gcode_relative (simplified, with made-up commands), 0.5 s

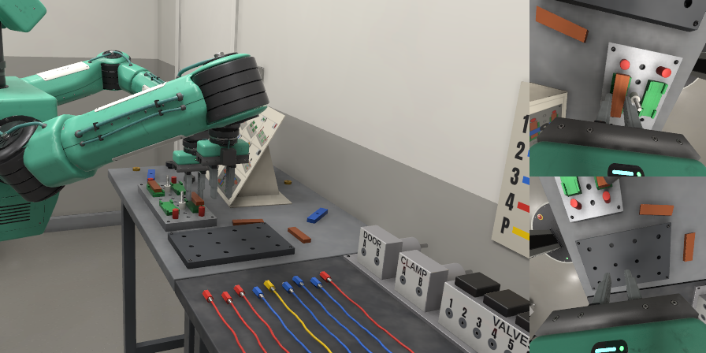R 493 -222 134, 0 1 -100, 98 -20 0, 26. L 537 -18 57, 0 0 -100, -98 19 0, 21. Base. Camera -164 -1265 549, 57 77 -29, 81 -58 6

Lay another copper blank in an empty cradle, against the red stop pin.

T2 G91 G1 X0.3 Y-2.5 Z-9.2 A0.1 B0.1 C-0.8 S10.3
